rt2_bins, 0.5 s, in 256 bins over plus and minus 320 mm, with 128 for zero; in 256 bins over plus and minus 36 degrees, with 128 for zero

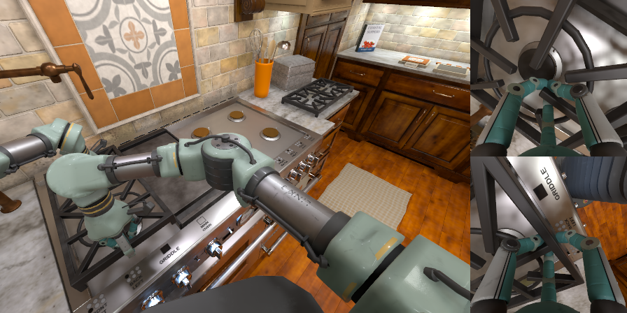R 399 194 79, -12 -5 -99, -85 53 7, 11, tips 0 -13 145, 18 11 145, -5 3 146. L 689 351 47, 22 14 -97, 0 -99 -14, 0, tips 0 4 145, 7 -5 145, -6 -5 145. Base. Head -14 41. Camera 115 -14 584, 72 -19 -67, -25 -97 1

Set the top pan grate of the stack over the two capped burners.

0 130 129 128 128 128 128 231 128 128 128 128 128 128 128 128 128 130 130 121 128 128 128 212 128 128 128 128 128 128 128 128 128 128 128 128 128 128
